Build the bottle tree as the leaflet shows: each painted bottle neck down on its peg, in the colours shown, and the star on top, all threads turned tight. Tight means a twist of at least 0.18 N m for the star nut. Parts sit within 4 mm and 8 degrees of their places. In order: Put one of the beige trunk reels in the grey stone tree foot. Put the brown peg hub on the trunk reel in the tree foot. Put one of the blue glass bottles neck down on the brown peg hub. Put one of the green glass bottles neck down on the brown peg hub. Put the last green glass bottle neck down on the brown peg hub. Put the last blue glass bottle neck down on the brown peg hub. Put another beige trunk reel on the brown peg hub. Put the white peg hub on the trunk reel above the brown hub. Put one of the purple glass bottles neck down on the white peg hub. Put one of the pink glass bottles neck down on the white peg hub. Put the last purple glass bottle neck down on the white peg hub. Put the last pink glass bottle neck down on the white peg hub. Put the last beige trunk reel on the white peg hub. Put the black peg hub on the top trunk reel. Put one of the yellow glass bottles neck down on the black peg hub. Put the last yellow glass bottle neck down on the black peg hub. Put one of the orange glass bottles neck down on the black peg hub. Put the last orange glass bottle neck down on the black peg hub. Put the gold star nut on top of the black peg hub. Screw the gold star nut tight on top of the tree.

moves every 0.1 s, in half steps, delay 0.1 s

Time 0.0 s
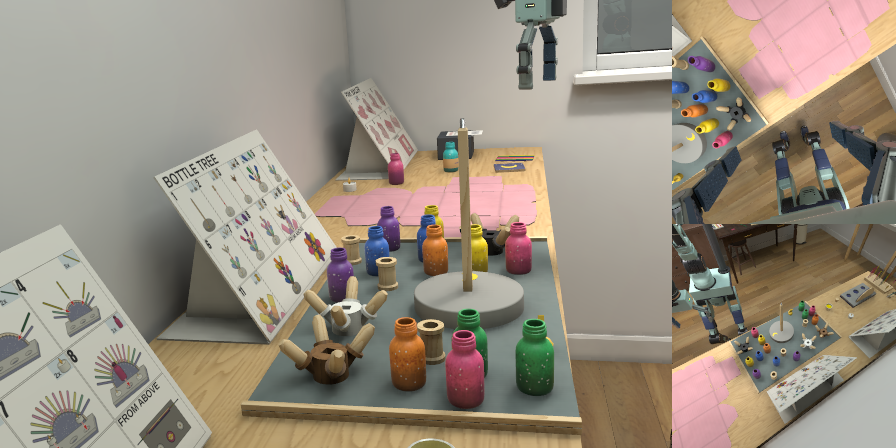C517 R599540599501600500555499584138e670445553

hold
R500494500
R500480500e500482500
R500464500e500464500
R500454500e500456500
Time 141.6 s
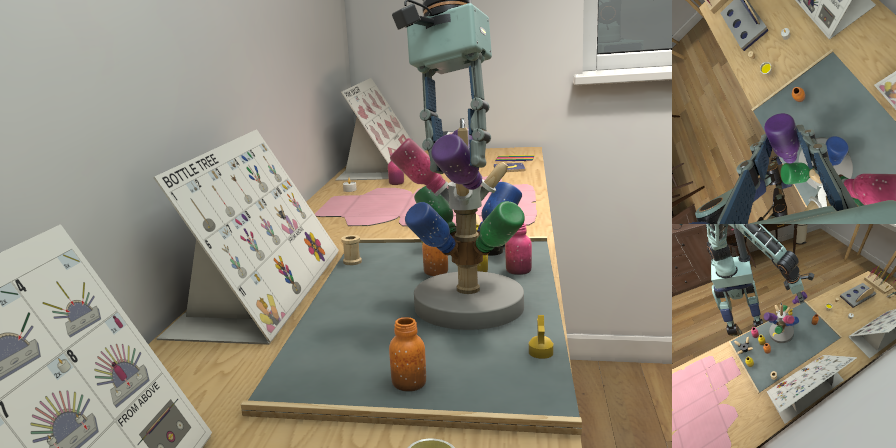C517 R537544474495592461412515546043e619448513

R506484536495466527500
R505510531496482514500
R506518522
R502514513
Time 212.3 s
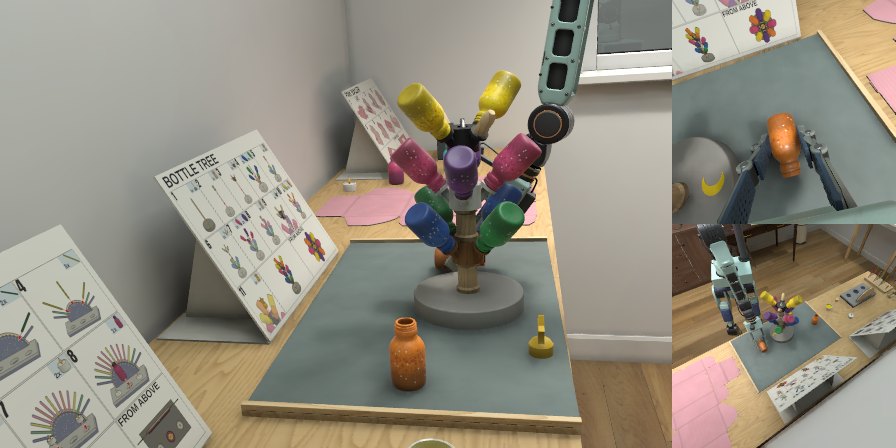C517 R549606546447583517530500595043e609464532

hold
hold
R500502500500500500510
R500500500
R497500501499500495500
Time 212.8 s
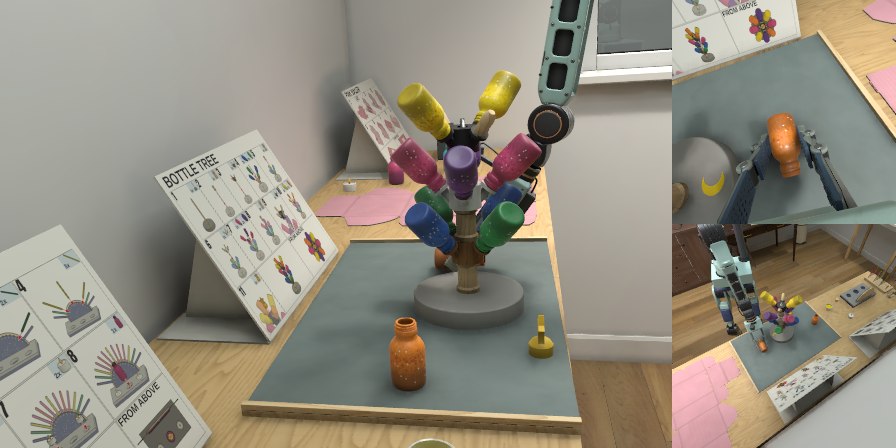C517 R549606546447583518530499595046e609464532

R497498501495500485500
R497498501490500473500
R497498501487500462500
R495498501485500454500
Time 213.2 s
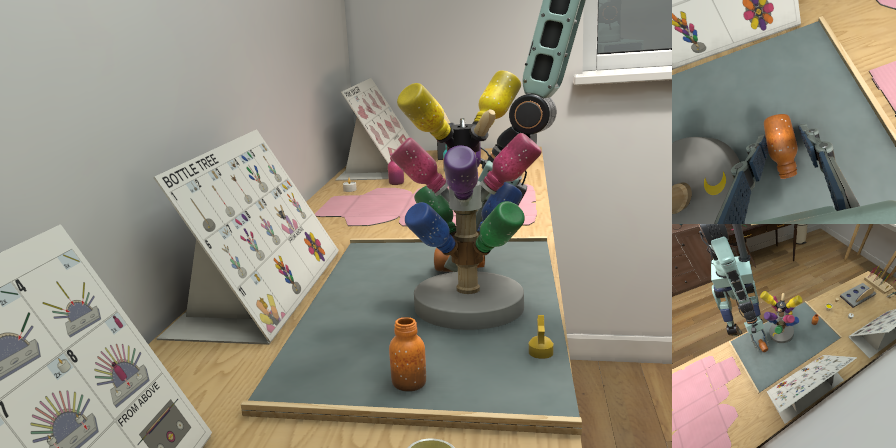C517 R548606546459590513530500595054e609462530

R495498501485500451500
R497500501483500450500
R497500501483500450500
R496500502486500450500
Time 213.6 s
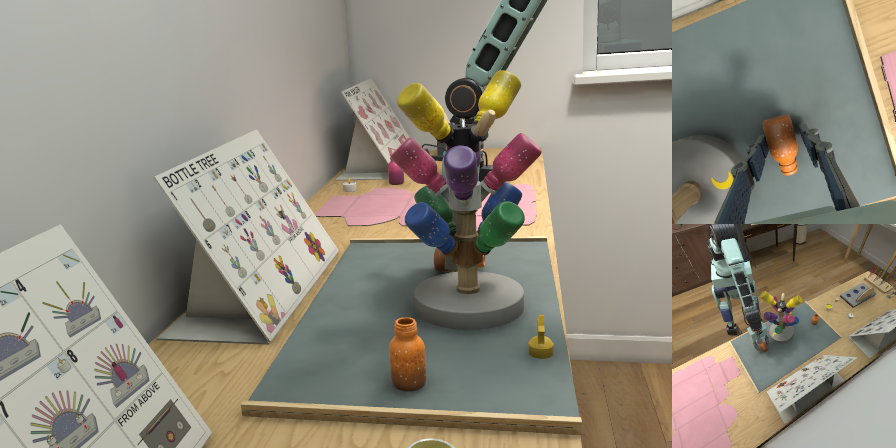C517 R547606547494600501530501595054e603467523

R497500501485500451500
R498502499485500454500
R499504502488500461500
R500502500490500471500
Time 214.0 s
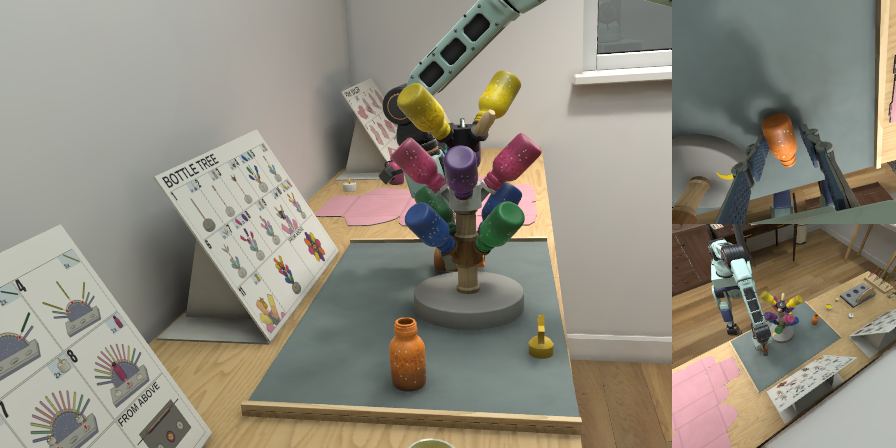C517 R546605547529595491531500595054e593486525

R500502500492500482479
R502502501496500491500
R500504500
R502504501
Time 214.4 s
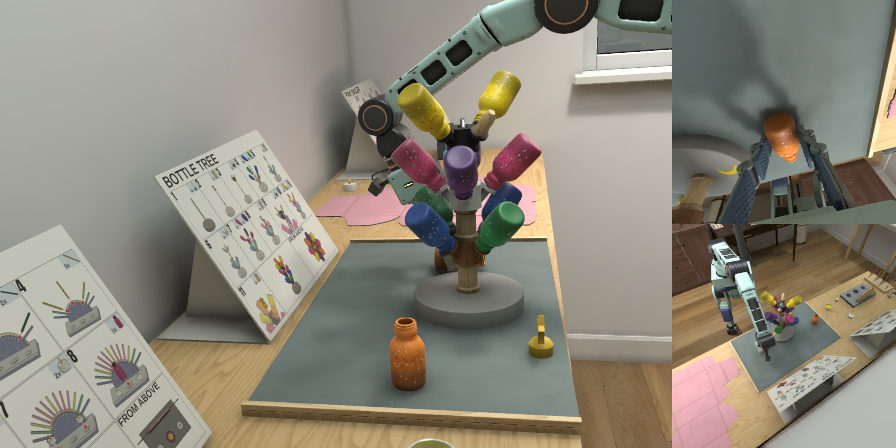C517 R546606547541590487531500595043e589501527

R502502501
R500490500
R500474500502500501500
R494442499507504504500
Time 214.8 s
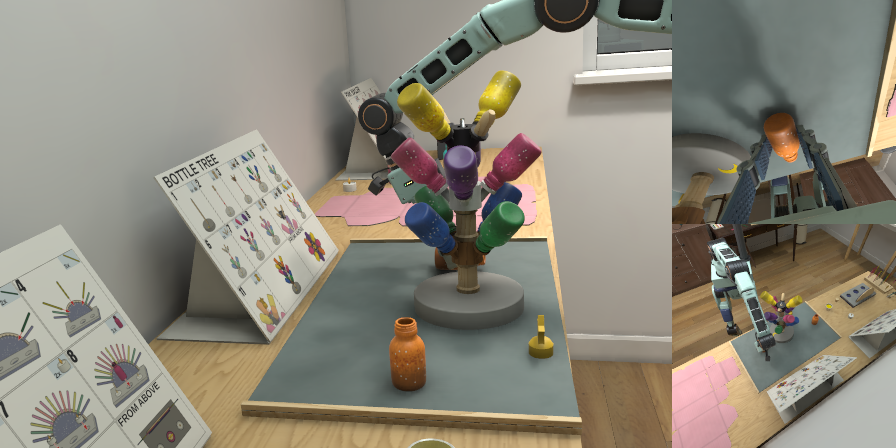C517 R546604547540591487531500595043e589500527

R488416497511510504500
R479398492519516507500
R472390488528520512500
R468388483533524515500
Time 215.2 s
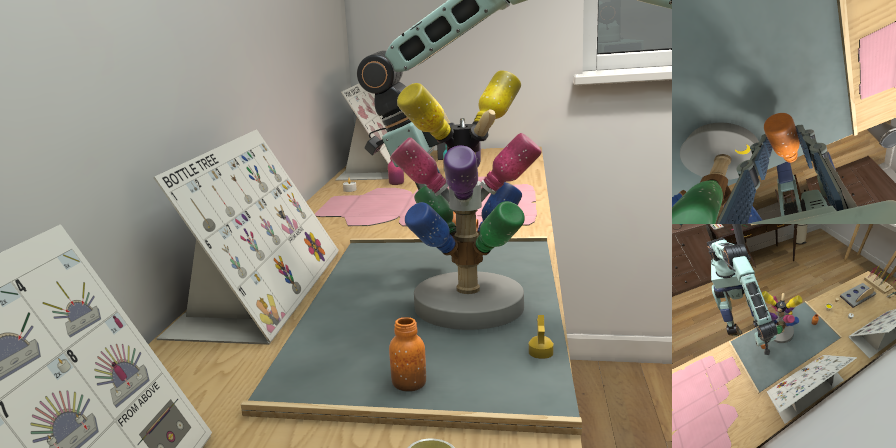C517 R542586546534594494540491591043e592486523

R468390483532528517500
R468392483533528519500
R469392482534528520500
R472390477533530522500
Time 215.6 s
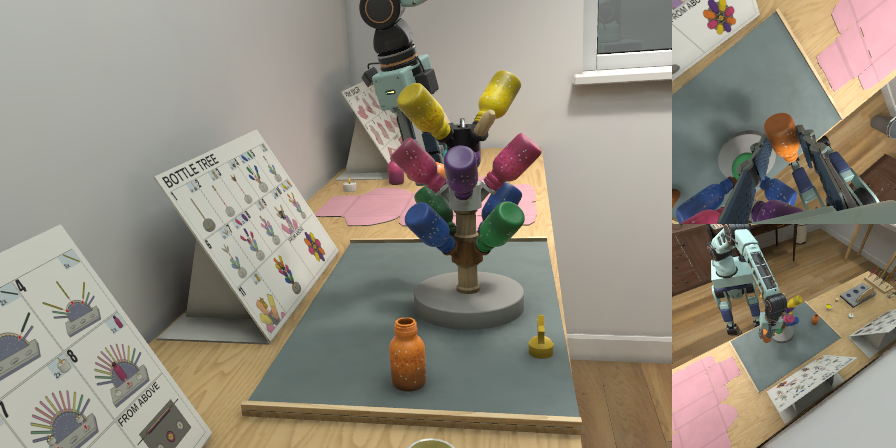C517 R535561543521597513560477577043e599469510

R474390473531530523500
R480388472528530523500
R484390468527528525500
R488396465525526524500
